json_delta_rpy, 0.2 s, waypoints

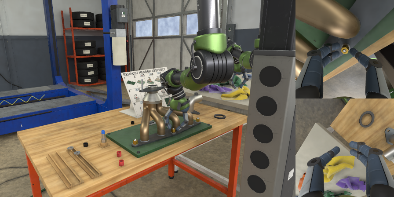R 288 -431 182, 0 -1 -100, 64 77 0, 23, tips 0 -21 145, 12 19 146, -12 20 147. L 287 113 58, 17 13 -98, -77 -60 -21, 24, tips 0 21 145, 12 -20 147, -12 -20 146. Base. Camera -403 813 453, 76 -60 -25, -62 -78 -1

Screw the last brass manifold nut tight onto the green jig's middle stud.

{"right": {"position": {"x": -0.1, "y": 0.0, "z": 0.1}, "thumb": {"thumb_x": 0.0, "thumb_y": -0.4, "thumb_z": -0.8}, "index": {"index_x": 0.0, "index_y": -0.1, "index_z": 0.0}, "middle": {"middle_x": 0.0, "middle_y": 0.5, "middle_z": -0.2}}, "left": {"position": {"x": -0.4, "y": -1.6, "z": -5.3}, "rotation": {"roll": -0.4, "pitch": 0.2, "yaw": 34.5}, "thumb": {"thumb_x": 0.0, "thumb_y": -0.1, "thumb_z": 0.0}, "index": {"index_x": 0.0, "index_y": 0.2, "index_z": -0.3}, "middle": {"middle_x": 0.0, "middle_y": -0.2, "middle_z": 0.1}}}
